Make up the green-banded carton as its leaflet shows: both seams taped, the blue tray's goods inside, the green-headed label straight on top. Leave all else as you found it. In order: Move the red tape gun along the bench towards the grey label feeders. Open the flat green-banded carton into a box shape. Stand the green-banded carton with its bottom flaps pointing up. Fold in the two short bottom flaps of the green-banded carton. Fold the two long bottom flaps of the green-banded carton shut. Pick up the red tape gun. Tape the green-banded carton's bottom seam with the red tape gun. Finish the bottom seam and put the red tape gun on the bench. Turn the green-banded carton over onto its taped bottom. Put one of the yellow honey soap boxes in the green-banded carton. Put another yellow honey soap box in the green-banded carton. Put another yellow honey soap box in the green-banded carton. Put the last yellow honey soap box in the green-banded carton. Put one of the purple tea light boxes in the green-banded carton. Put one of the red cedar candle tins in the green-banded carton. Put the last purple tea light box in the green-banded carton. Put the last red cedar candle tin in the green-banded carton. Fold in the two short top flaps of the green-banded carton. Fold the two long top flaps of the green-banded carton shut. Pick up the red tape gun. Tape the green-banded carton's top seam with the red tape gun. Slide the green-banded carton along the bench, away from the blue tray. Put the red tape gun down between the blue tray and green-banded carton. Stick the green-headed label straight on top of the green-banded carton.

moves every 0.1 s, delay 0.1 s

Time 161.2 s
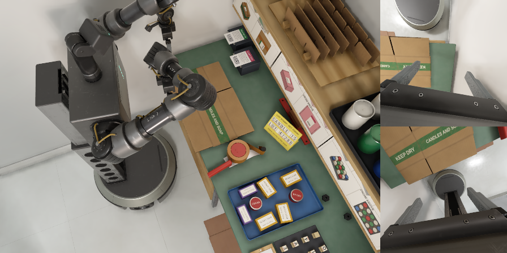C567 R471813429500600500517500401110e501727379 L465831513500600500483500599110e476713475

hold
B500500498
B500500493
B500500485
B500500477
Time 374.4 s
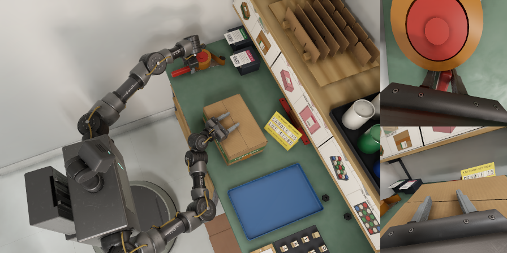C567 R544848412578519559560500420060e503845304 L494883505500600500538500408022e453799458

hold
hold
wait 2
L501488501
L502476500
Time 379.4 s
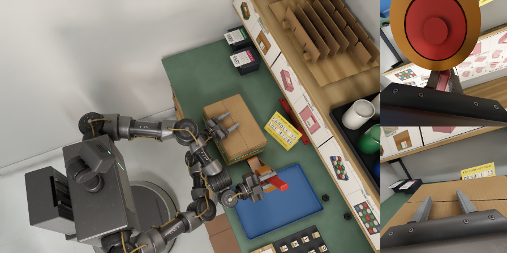C567 R544848412578519559560500420060e503845304 L580822334592500538468444577022e490807378

hold
hold
L502500503
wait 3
L500511507
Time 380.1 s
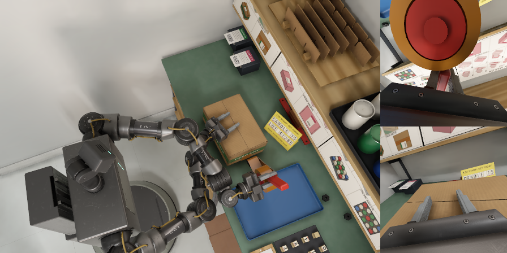C567 R544848412578519559560500420060e503845304 L580822334592500538468444577022e490806378

L498521513
L495524520
L494516521
L493508521
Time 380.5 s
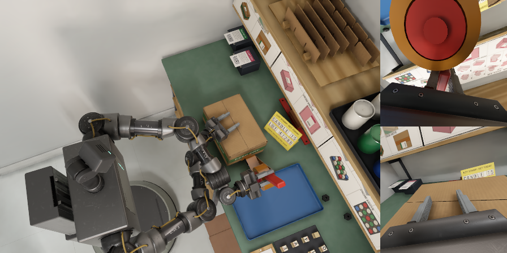C567 R544848412578519559560500420060e503845304 L578829340592500538468444577022e490808384

L494503517
L497496512
L499491510
L500486508502499501500
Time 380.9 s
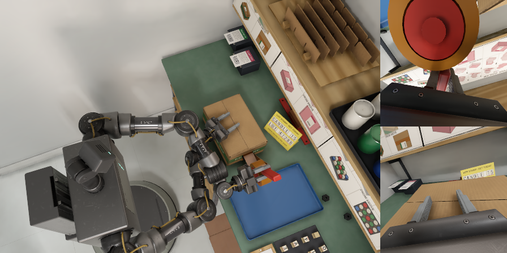C567 R544848411578519559560500420060e503845304 L576828344593500538468446578023e490808389

L500484508
L500483507
L500483507
L500484506
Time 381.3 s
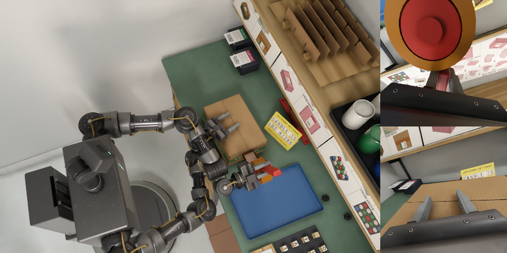C567 R544848411578519559560500420060e503845304 L576821345592500538468446578024e490806392

L500484507
L500485507
L500484507
L501479505500499500500
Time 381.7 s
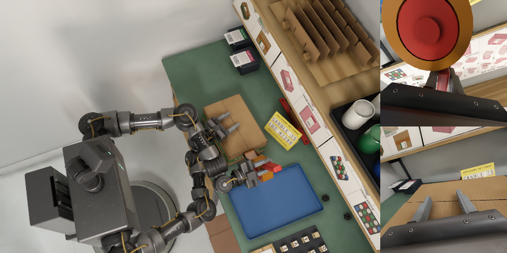C567 R544848411578519559560500420060e503845304 L575814347592500538468446578025e489804394

L502474503498499499500
L502479502497500499500
hold
hold
